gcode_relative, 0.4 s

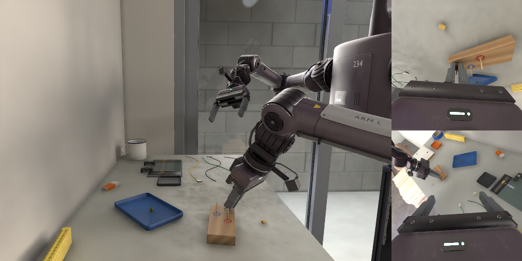R 462 -166 224, 36 66 -66, 73 -64 -24, 110. L 491 134 41, 36 -33 -87, 68 74 0, 8. Camera 614 761 330, -5 -98 -17, -100 5 1

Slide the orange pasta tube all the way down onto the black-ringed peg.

T1 G91 G1 X0.2 Y-0.4 Z-0.1
T2 G91 G1 X0.0 Y-0.5 Z-2.8 A1.3 B1.7 C0.0 S7.2
